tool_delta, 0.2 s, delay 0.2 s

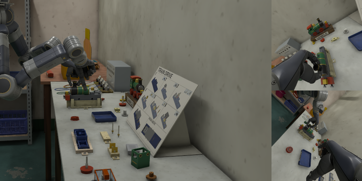R -207 316 1512, 25 94 22, -5 -21 98, 72, tips 15 -12 123, 15 106 124, 6 43 74, -10 40 67, -21 39 60. L -312 385 1809, 0 100 0, -84 0 -54, 24, tips 15 -27 124, 24 -67 125, 7 -67 125, -10 -40 66, -22 -39 59. Base. Camera 517, 1 22 98, 100 -5 0

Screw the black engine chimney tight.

R500500500500500500499t500500500i500500500m500500500r500500500l500500500 L500500500500500516490t500496500i500506500m500506500r500500500l501500500 B500500500
